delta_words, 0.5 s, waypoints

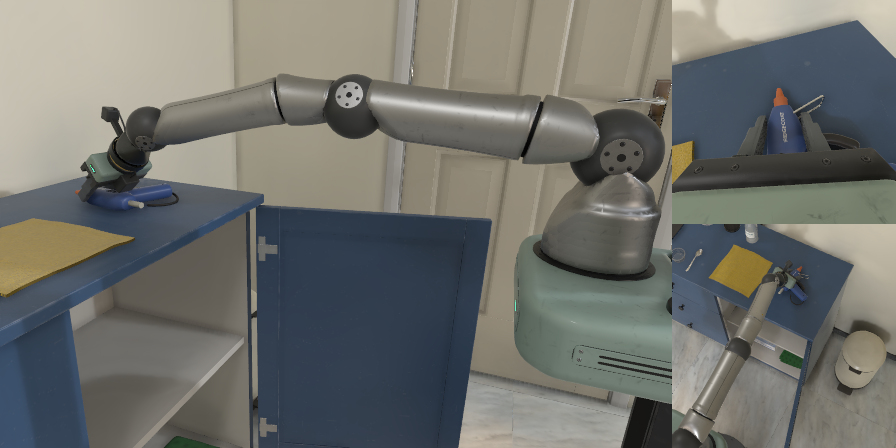R -466 273 955, -66 64 40, 52 0 86, 43. Base. Camera 1099, 1 32 95, 100 -4 0

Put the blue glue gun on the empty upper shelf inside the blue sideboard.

R right 8 up 32 near 3 tipaway 0 close 7 B500500500
